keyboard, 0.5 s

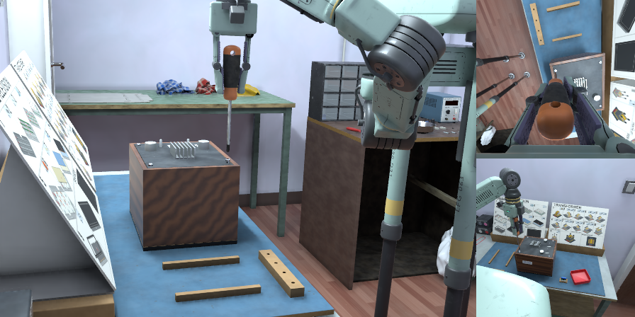R -10 117 1083, 0 100 0, -99 0 -10, 29. Base. Camera 441, 1 24 97, 100 -4 0

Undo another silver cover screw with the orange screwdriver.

> a4 w24 e58 x29
